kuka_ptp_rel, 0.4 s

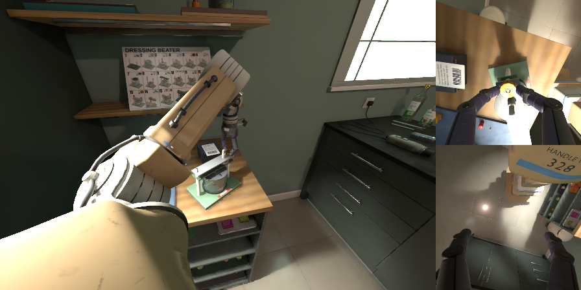R joints 170 19 -118 103 -84 71 68, 256 -202 425, 0 0 -100, 0 100 0, 126, tips 0 -74 146, 0 74 147. L joints 121 21 122 65 60 43 -88, 398 580 168, 0 0 -100, 4 -100 0, 25, tips 0 20 145, 0 -21 146. Torso joints 534. Base. Head 61 31. Camera 62 81 566, 42 75 -52, 87 -49 0

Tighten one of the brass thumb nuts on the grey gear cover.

R: PTP_REL {A1 0.03, A2 0.03, A3 0.06, A4 0.06, A5 0.00, A6 0.01, A7 0.07}
L: PTP_REL {A1 -3.86, A2 0.12, A3 -6.14, A4 -5.10, A5 10.07, A6 -4.29, A7 -23.75}
L: GRIP(28.7)
L: SET_thumb({thumb_x 0.0, thumb_y 8.8, thumb_z 2.4})
L: SET_index({index_x 0.0, index_y -16.3, index_z 4.2})
